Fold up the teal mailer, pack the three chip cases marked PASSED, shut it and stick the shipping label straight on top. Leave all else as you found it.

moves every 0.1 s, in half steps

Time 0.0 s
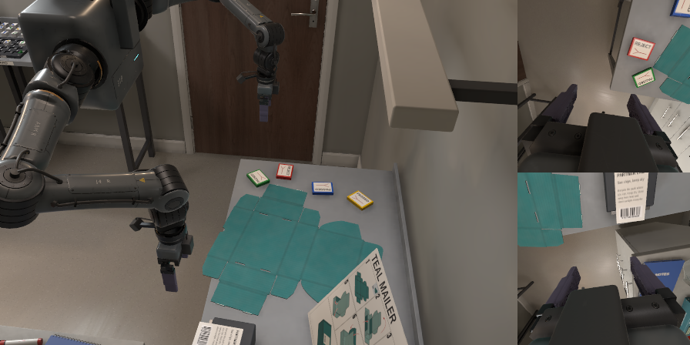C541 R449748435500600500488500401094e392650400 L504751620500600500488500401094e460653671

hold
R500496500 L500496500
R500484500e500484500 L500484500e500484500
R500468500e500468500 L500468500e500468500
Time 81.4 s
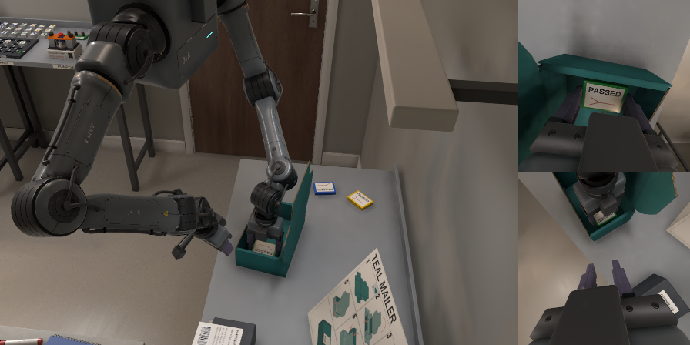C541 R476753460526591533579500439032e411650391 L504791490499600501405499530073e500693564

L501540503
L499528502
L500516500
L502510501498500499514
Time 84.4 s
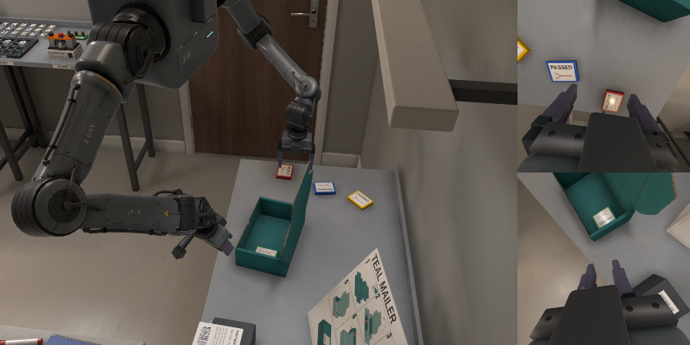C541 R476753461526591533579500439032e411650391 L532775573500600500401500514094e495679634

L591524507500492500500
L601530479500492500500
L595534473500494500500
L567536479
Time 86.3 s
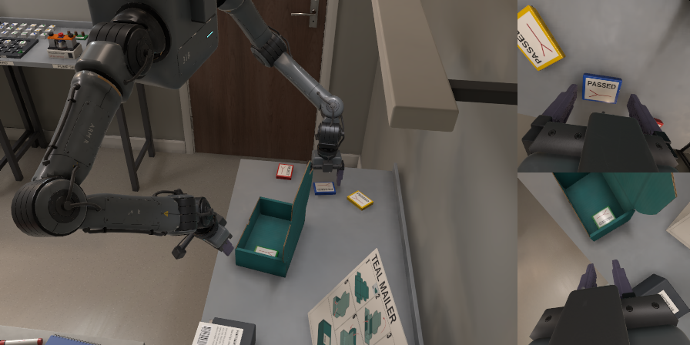C541 R476753460526591533579500439032e411650391 L555792568500600500400500495094e506686615

L503538499
L502524501
L500516500
hold
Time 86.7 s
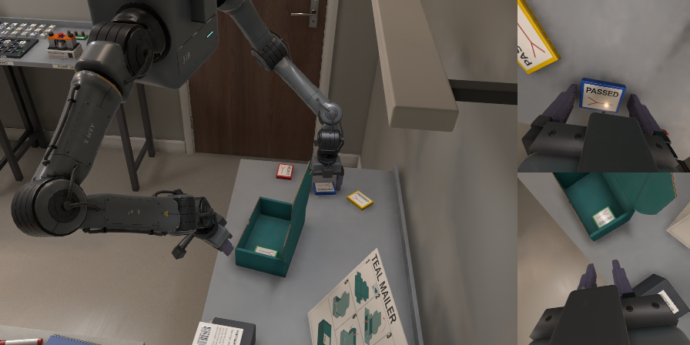C541 R476753460526591533579500439032e411650391 L556797568500600500400500494094e507687611

hold
hold
L500500500500500500477
hold
L500500500
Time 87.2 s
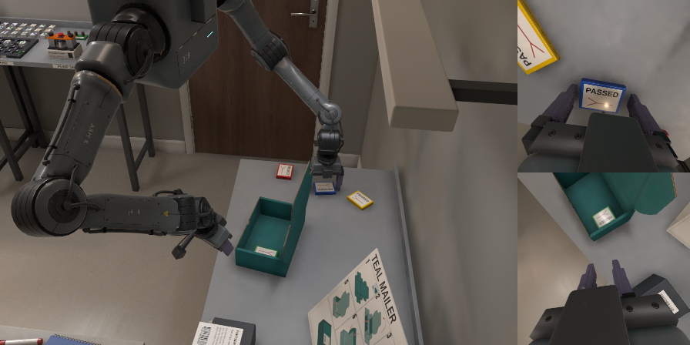C541 R476753460526591533579500439032e411650391 L556797568500600500400500494089e507687611

hold
hold
hold
L500498500
L500488500
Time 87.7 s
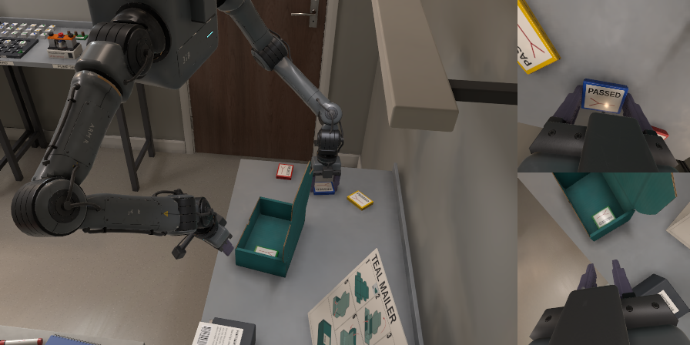C541 R476753460526591533579500439032e411650391 L556797568500600500400500494073e507687611

L500474500
L499452502
L500432500
L502430501
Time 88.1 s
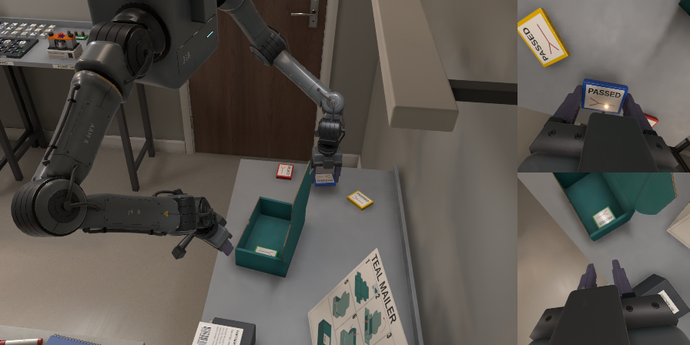C541 R476753460526591533579500439032e411650391 L556785568500600500400500494073e506685616

L500444500
L500468500
hold
hold
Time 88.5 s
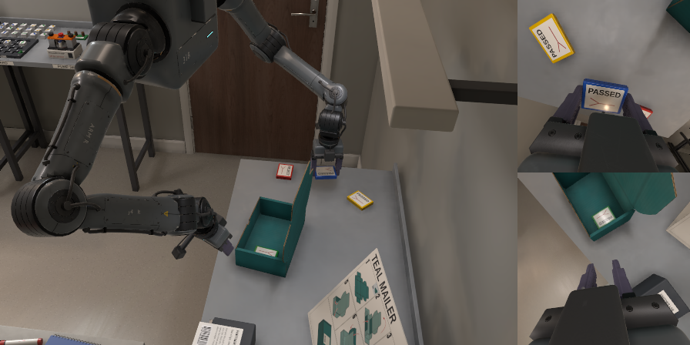C541 R476753460526591533579500439032e411650391 L556779568500600500400500494073e506684619

hold
L481494506500502500500
L457488512500504500500
L426482522500508500500
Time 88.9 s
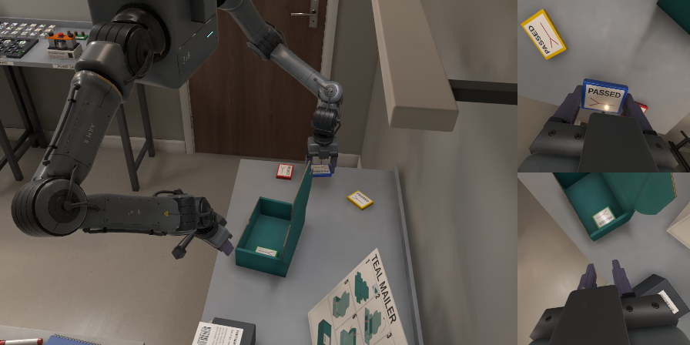C541 R476753460526591533579500439032e411650391 L550777570500600500400500497073e503684622

L408476526500510500500
L402474518500512500500
L411476498499512502500
L431482456499512502500
